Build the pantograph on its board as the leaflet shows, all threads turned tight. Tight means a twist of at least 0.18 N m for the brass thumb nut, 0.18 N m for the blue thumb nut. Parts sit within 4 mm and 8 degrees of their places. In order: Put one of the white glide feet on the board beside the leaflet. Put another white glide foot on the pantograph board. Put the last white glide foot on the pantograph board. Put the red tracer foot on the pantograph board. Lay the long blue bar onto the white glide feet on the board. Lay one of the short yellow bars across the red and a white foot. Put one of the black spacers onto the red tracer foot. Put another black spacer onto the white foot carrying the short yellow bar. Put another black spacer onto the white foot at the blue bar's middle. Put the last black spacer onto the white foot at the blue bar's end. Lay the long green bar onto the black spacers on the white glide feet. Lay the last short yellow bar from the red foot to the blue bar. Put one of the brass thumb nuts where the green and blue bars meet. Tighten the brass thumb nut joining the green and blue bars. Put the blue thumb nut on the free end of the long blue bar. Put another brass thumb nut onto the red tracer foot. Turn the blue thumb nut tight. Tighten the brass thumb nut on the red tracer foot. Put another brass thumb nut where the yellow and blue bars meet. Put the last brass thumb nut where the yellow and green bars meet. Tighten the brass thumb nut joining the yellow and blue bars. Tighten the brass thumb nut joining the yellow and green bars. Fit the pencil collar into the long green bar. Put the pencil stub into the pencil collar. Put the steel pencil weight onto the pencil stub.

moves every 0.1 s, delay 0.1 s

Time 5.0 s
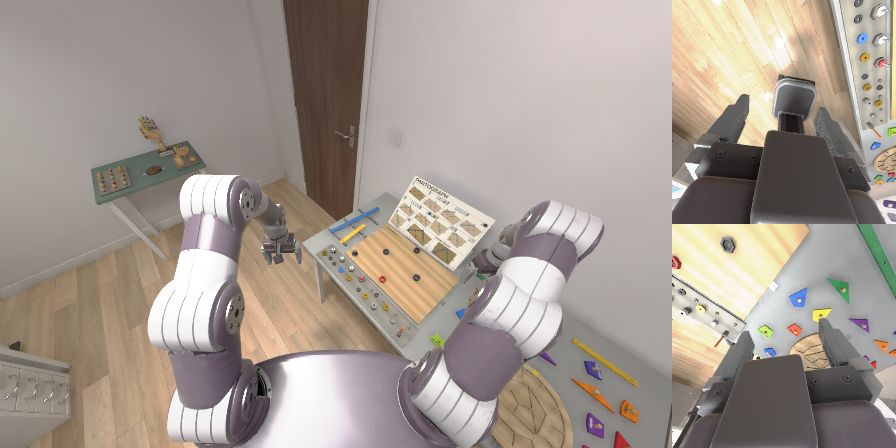C548 R627679344500600499600500502094e595571307 L458671357500600499600500502094e457560313

hold
B502501496
B508503488
B515506477
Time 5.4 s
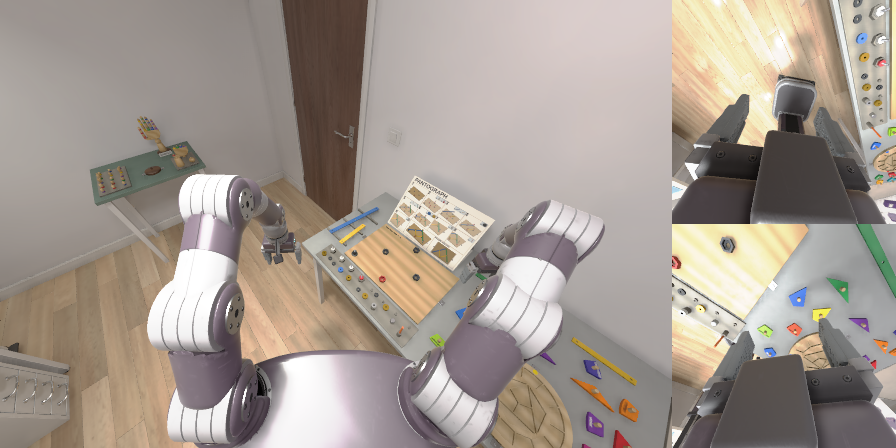C548 R627678344500600499600500502094e595571308 L458671357500600499600500502094e457560313

B521509466
B527512455
B533514446
B538516439
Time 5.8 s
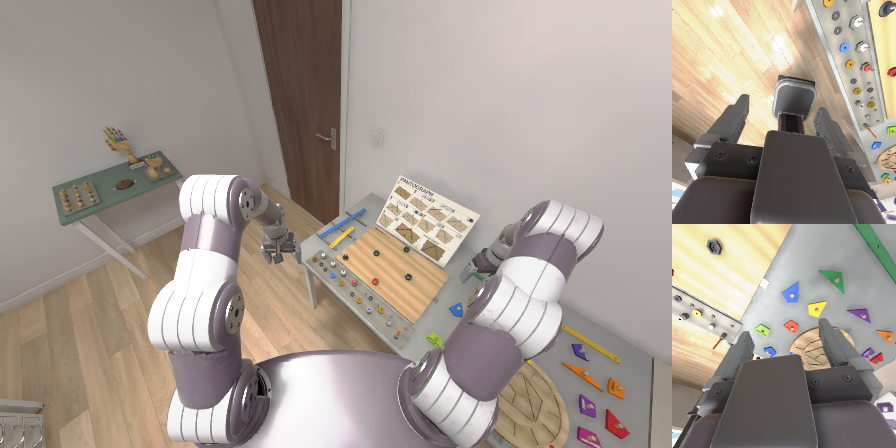C548 R627678344500600499600500502094e594571308 L458671358500600499600500502094e456560311

B543517432
B547518426
B549519421
B551519418
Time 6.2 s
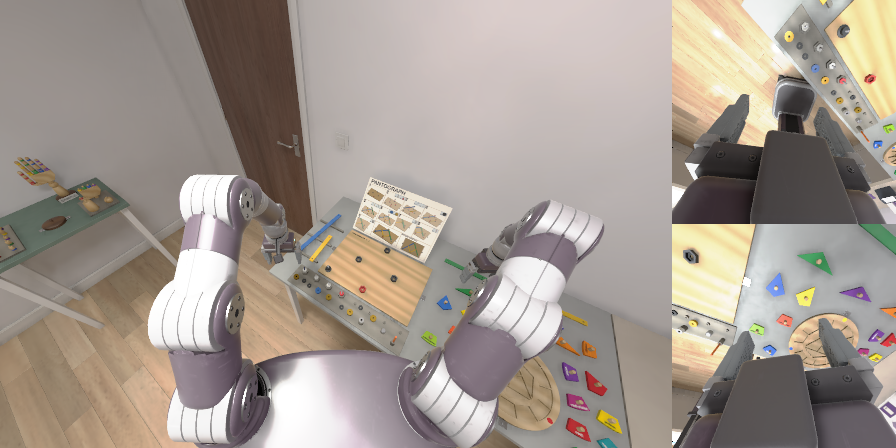C548 R627678344500600499600500502094e594571308 L458671358500600499600500502094e456560310

B552520417
B552520417
B551519418
B550518420
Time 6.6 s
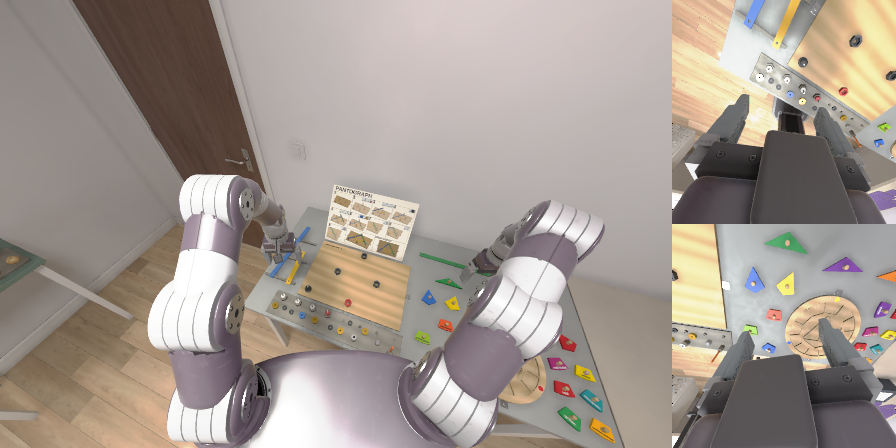C548 R627678344500600499600500502094e595571308 L458671357500600499600500502094e457560309

B546518426
B542517431
B538516438
B533514447
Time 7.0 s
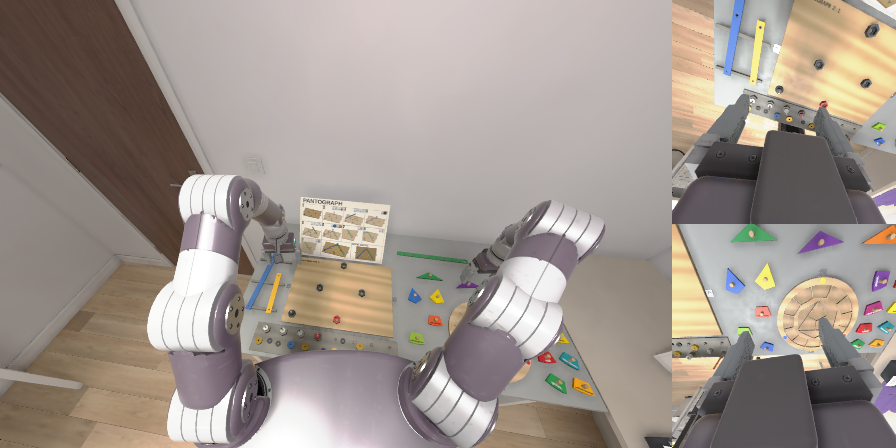C548 R627678343500600499600500502094e595570307 L458671357500600499600500502094e457560309

B528511456
B522509465
B515506476
B507504487
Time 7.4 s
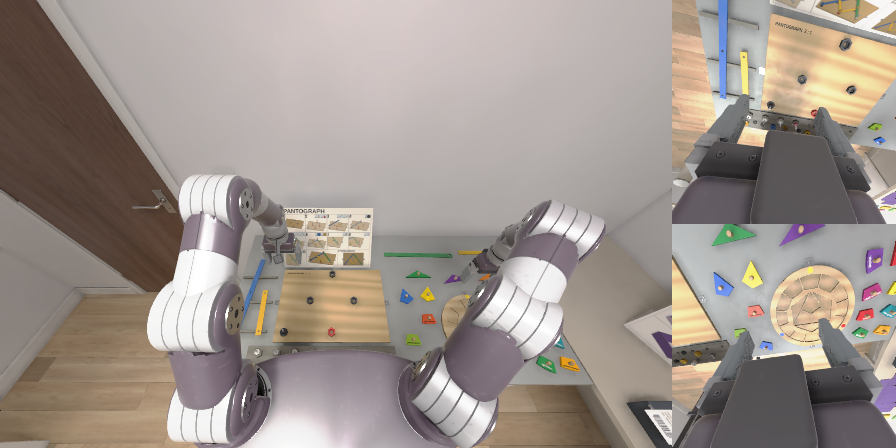C548 R627678343500600499600500502094e595570306 L458671357500600499600500502094e457559310

R499498497
hold
hold
hold
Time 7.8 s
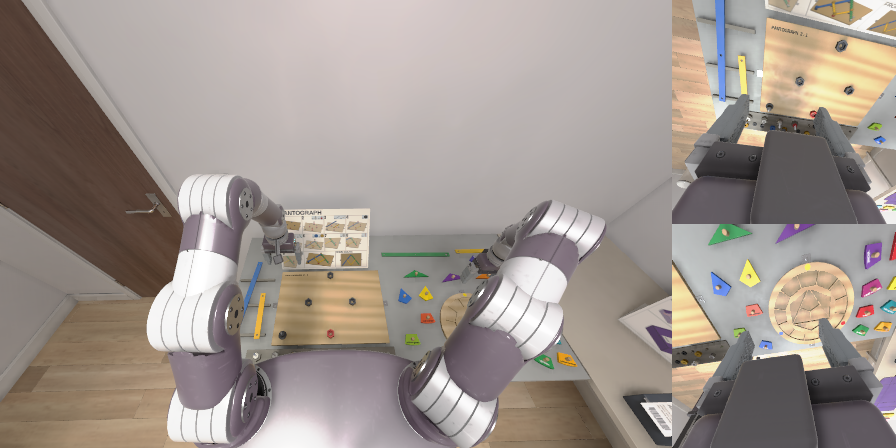C548 R627678344500600500600500502094e595570308 L458671357500600499600500502094e457559313

hold
hold
hold
hold
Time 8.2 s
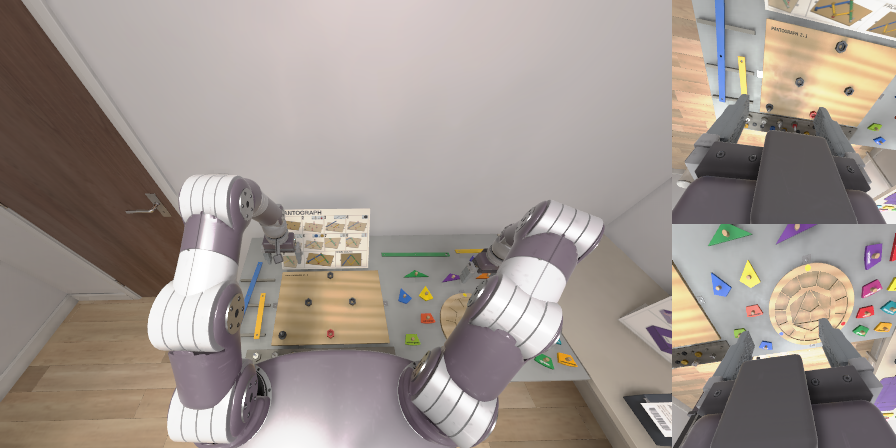C548 R627678344500600499600500502094e595571307 L458671357500600499600500502094e457560312

L497507486501500500460
L495517474501500500460
L493525463501500500460
L492529459500500500466
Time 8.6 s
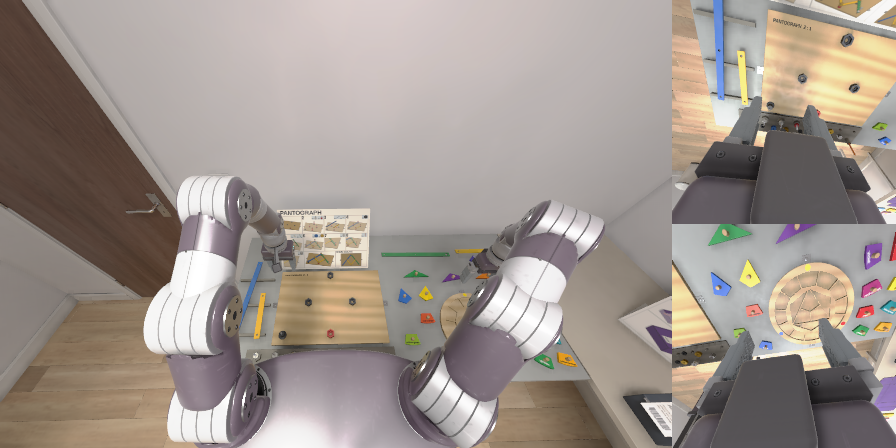C548 R627678344500600499600500502094e595570307 L457674352500600500600500502061e456560312

L492531457
L492532457
L492533457500499500500
L492534458
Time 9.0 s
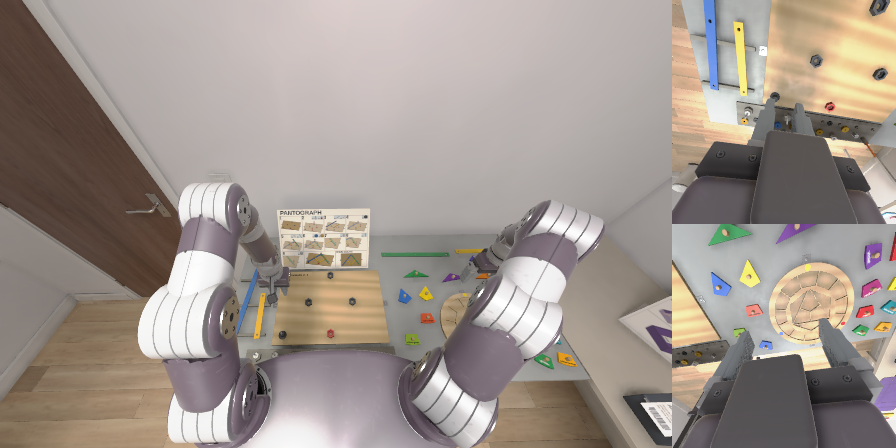C548 R627678344500600499600500502094e595570308 L454689333500600500600500502027e455563313

L492534459
L492534459
L492535460
L492536460
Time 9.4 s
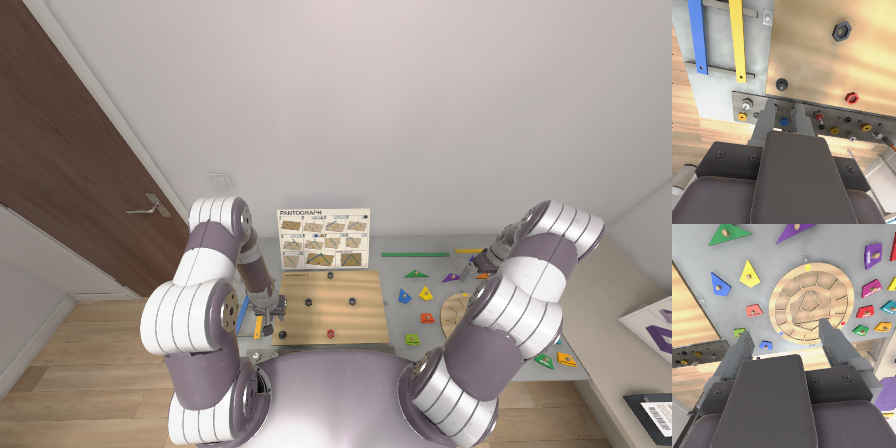C548 R627678344500600499600500502094e595571308 L451703316500600500600500503027e451574317

L493536461500499500500
L493535463
L494529469
L496521477
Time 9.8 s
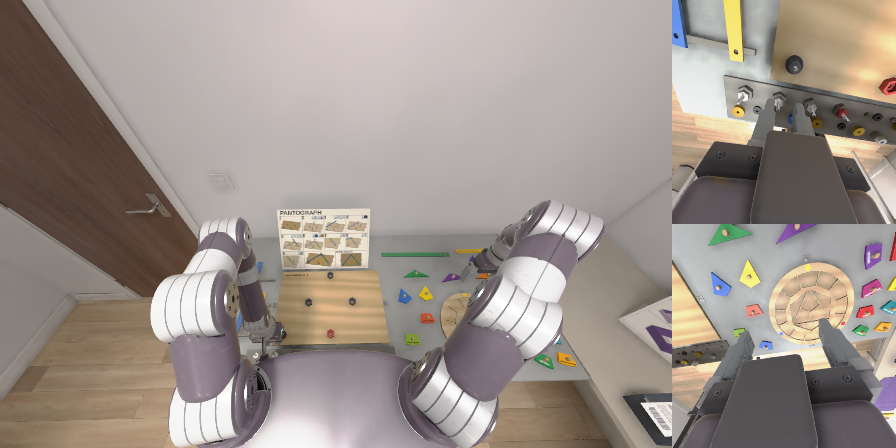C548 R627678344500600499600500502094e595571308 L449719301500600500600500504027e446592320

L498511488
hold
L499500499
hold
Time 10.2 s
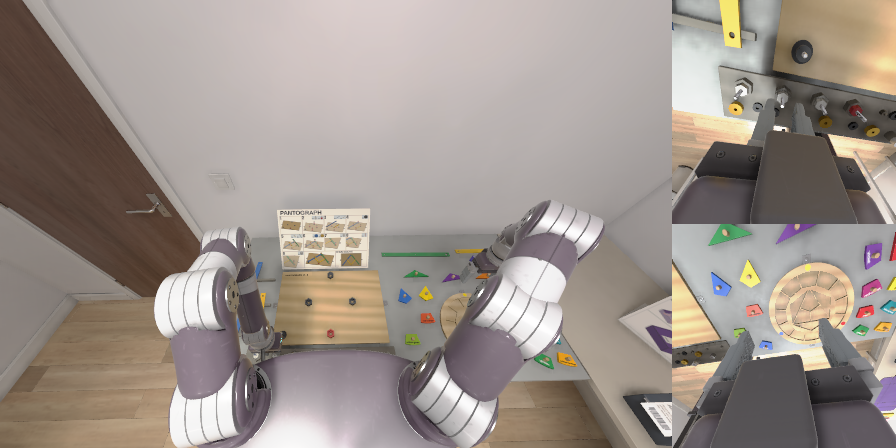C548 R627678344500600499600500502094e595571308 L448723297500600500600500504027e443600320

L499502499
L498515497
L498528495
L499526496
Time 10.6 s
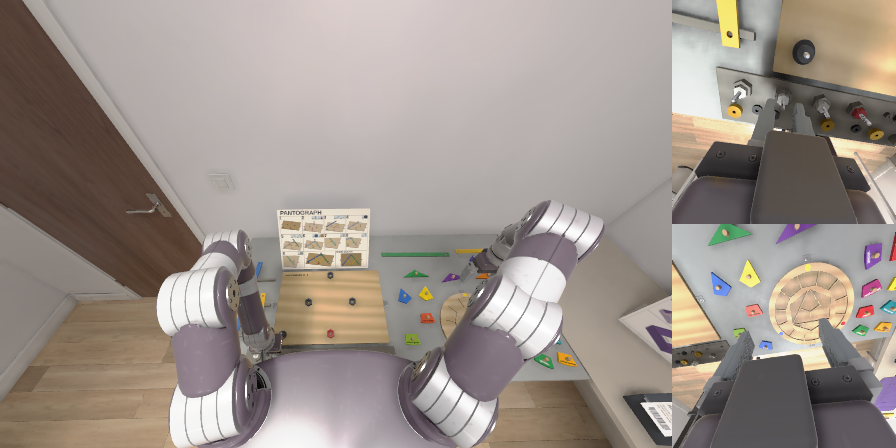C548 R627678344500600499600500502094e595571308 L448727296500600500600500504027e443603321

L499516498
L499507499
L499503499
hold
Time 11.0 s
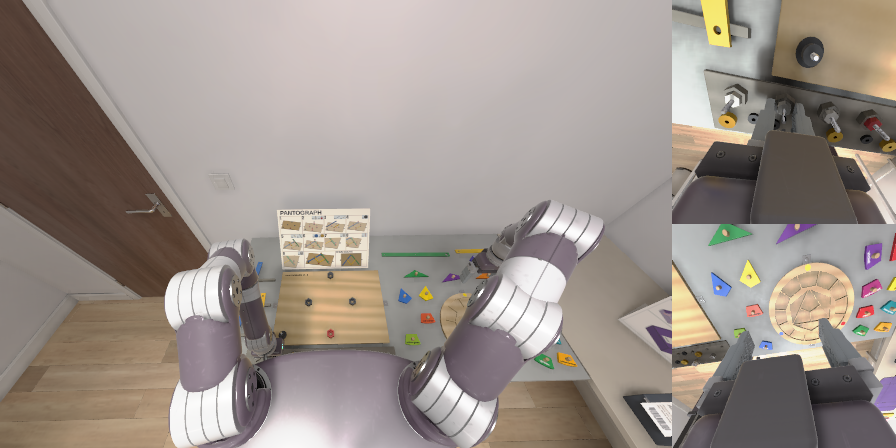C548 R627678344500600499600500502094e595571308 L448734295500600500600500504027e442611321

hold
L500499499500500499473
hold
hold
hold
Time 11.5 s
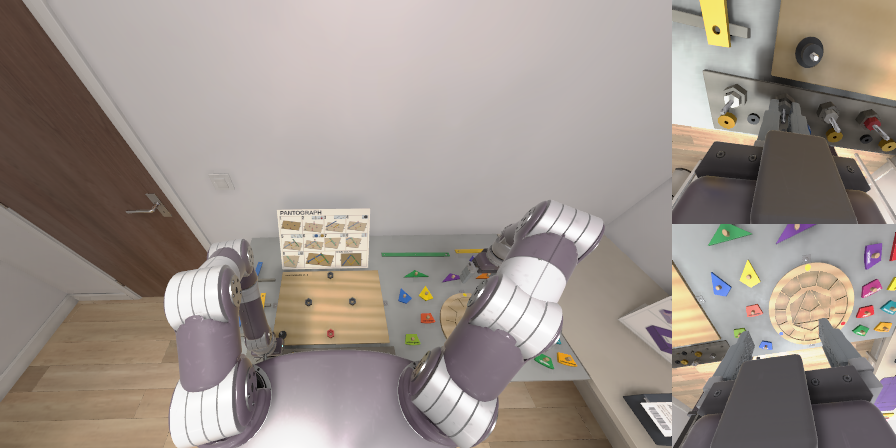C548 R627678344500600499600500502094e595571308 L448734296500600500600500504017e442611321

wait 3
L499500499
hold
L499499498
hold
hold
R484502495501500500460 L499487498
R469505490501500500460 L497474499500503500500
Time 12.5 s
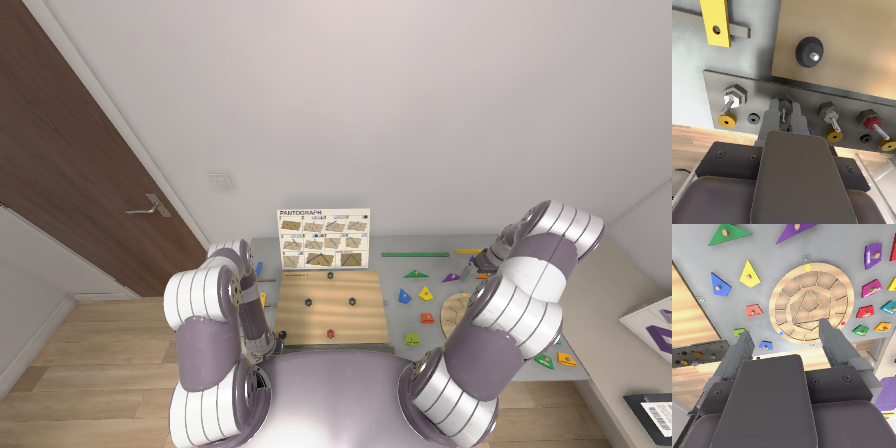C548 R627678344500600499600500502094e595571307 L448733295501600500600499504017e441611320

R456507486501500499460 L489465502500517501500
R450508484500500500471 L479463505500532501500
R447510484 L468468508500541500500
R447511485 L461475511500543500500
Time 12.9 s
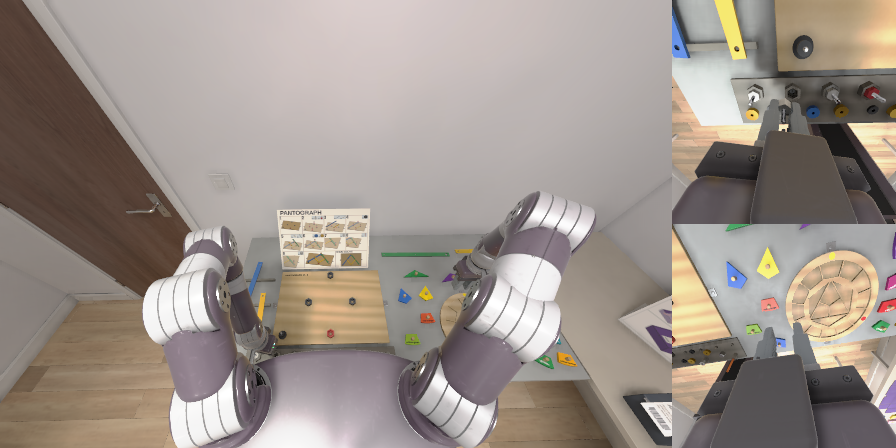C548 R609682338500600500600500502026e588566308 L442719297500600500596500474017e437598318

R447511485500500500500 L458478512500543501500
R447511484 L459478511500541501500
R448511484 L466481509500534501500
R449511484 L475486507500525501500
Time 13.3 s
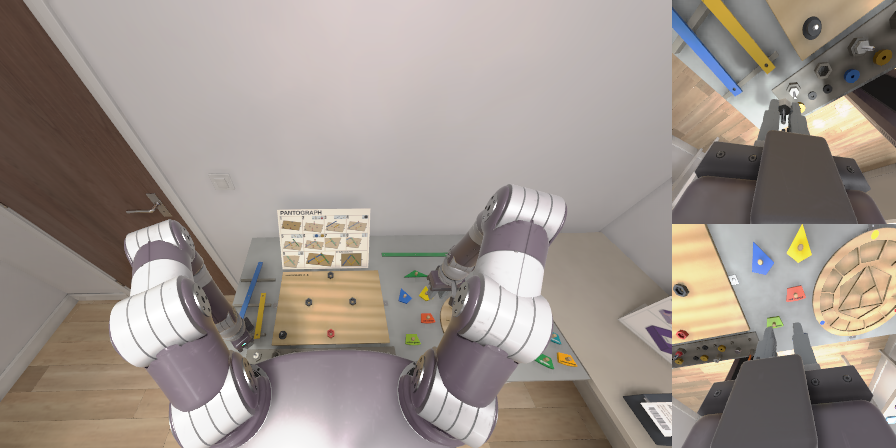C548 R590686333501600500600499502026e578564310 L429711301501600500570500429017e422585309

R449512484 L487493504500514501500
R448513484 L495497501
R448513485
R448513485
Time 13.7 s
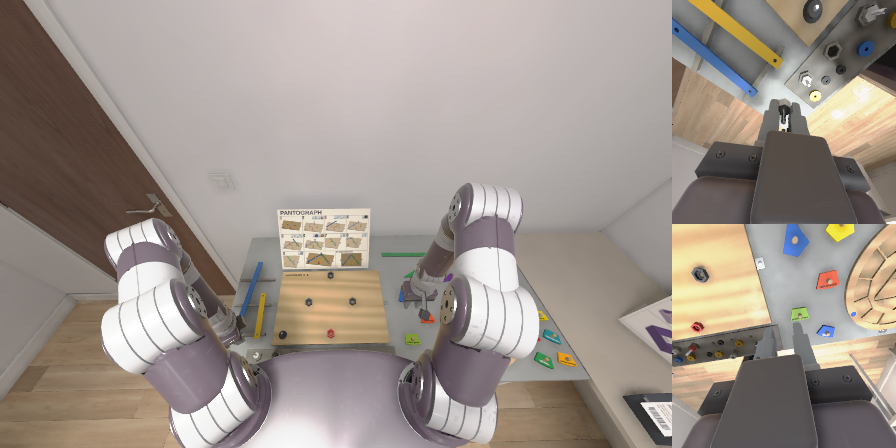C548 R569692327500600500600500502026e565565314 L422708303500600500551500414016e419581306

R449513485e455511511
R448513485e452513507
R448513486e451513502
R448514484e450515498
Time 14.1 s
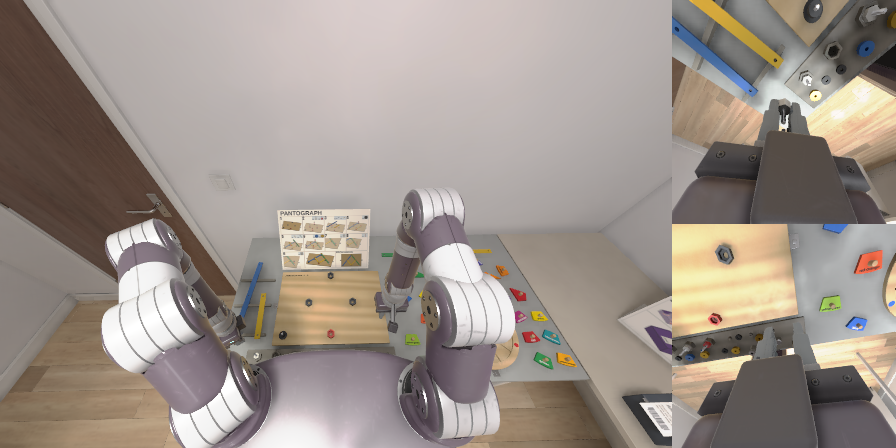C548 R545699319501600500600499502026e547570319 L422708303500600500552500414016e419581306

R449514485e448515495
R449514485
R448514486
R448515486500500502500
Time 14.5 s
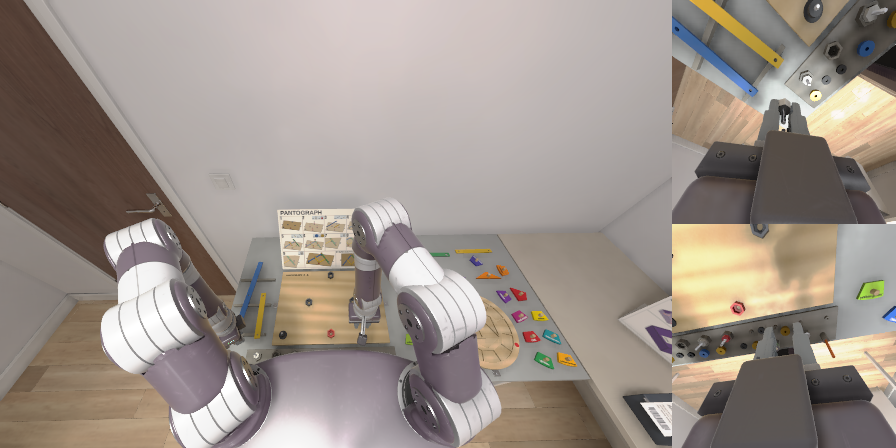C548 R524704313502600500600498502026e524576316 L422708303500600500552500414016e419580306

R449515485
R449515485
R449515486
R449516486
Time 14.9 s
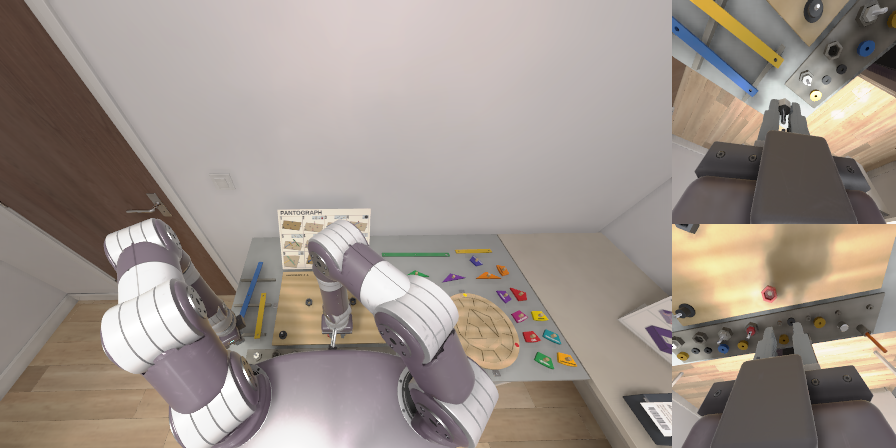C548 R503710307501600500600499502026e505582307 L422708303500600500552500414016e420580306

R449516486
R448516486
R447515485
R448515486
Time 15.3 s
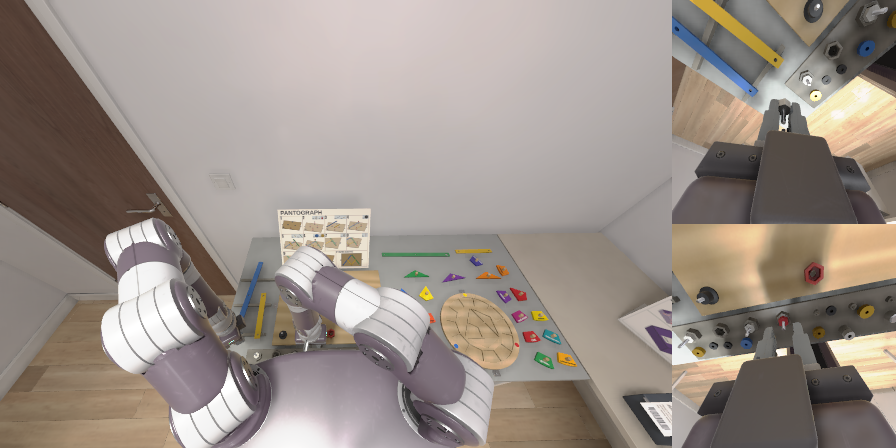C548 R482718301501600500600499502026e491590298 L422708303500600500552500414016e420580306

R457512489
R470509491500500501500
R484505495 L502499500
hold
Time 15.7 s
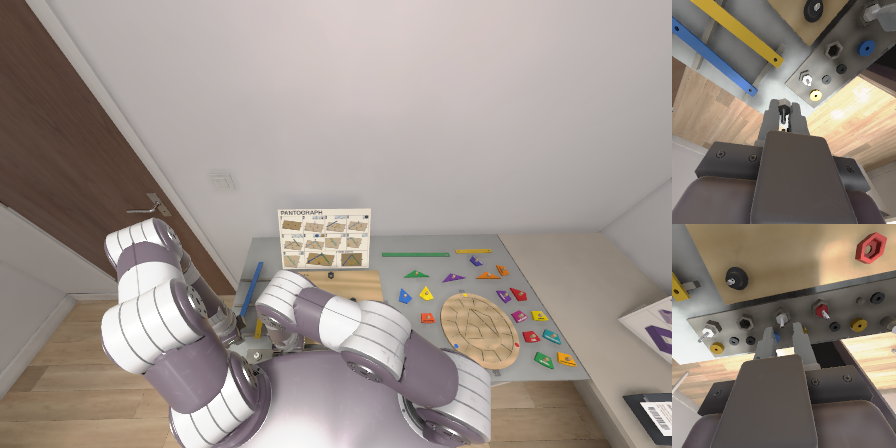C548 R467723297501600500600499502026e483597290 L422708304501600500552500414016e420580307

hold
hold
hold
R500499499
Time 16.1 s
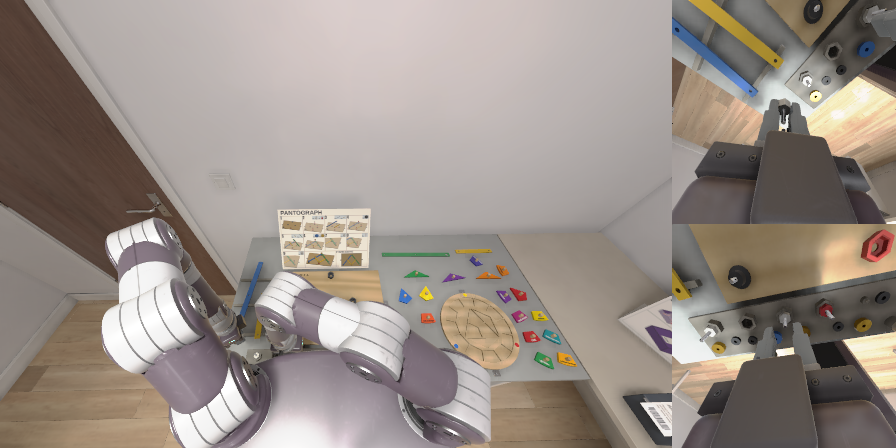C548 R466723297500600500600500502026e483598289 L422708304500600500552500414016e420580307

hold
L502499499
R501499499
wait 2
R502509500
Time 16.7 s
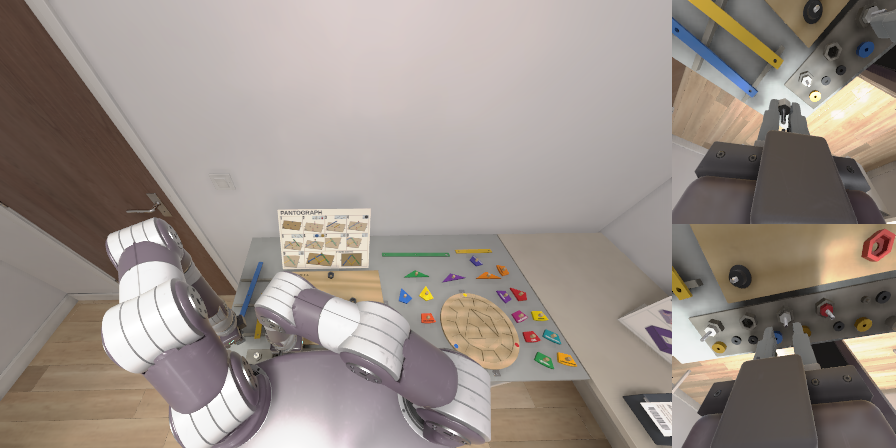C548 R466723297500600500600500502026e483597289 L423708304500600500552500414016e420581307

R502520500
R502525500500499500500
R502523500
R501515499
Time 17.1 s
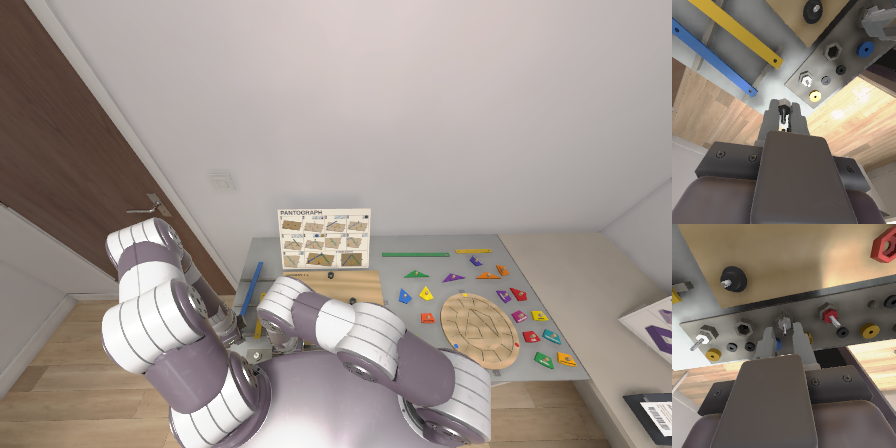C548 R466729297500600500600500503026e482604290 L423708304500600500552500414016e420580307

R501507499
hold
hold
R501499499500500500473
